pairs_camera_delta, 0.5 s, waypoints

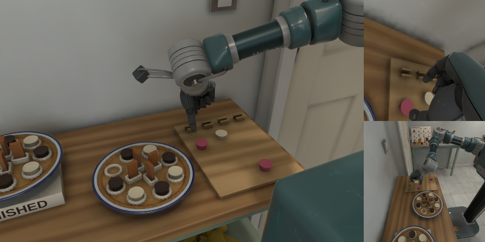R 30 -9 774, 11 81 58, 10 -58 80, 32, tips 15 15 124, 15 79 125, 7 44 74, -10 41 66, -22 39 60. Base. Camera 528, 0 -83 -56

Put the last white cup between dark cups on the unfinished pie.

position x=+73 y=+10 z=+51 rotation rx=-0.6 ry=+2.9 rz=-4.4 grip=+1 thumb thumb_x=+0 thumb_y=+0 thumb_z=+0 index index_x=+0 index_y=+0 index_z=+0 middle middle_x=+0 middle_y=+0 middle_z=-1 ring ring_x=+0 ring_y=+0 ring_z=-1 little little_x=+0 little_y=+0 little_z=+0 | base forward=+0 left=+0 turn_left=+0.0
